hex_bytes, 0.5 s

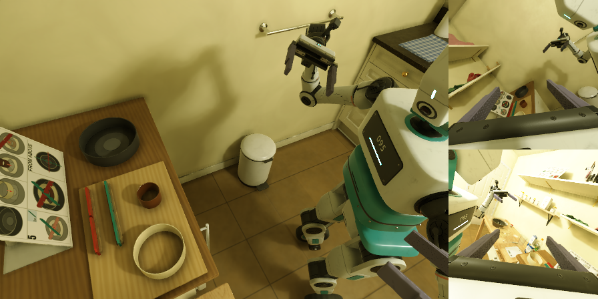R 259 437 624, -28 7 -96, -91 -33 24, 128. L 290 400 125, -58 7 81, 75 42 50, 128. Base. Camera 845, 2 77 64, 100 -3 0

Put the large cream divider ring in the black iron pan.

800800800800800800000800800800800800800000EB58F3BBC
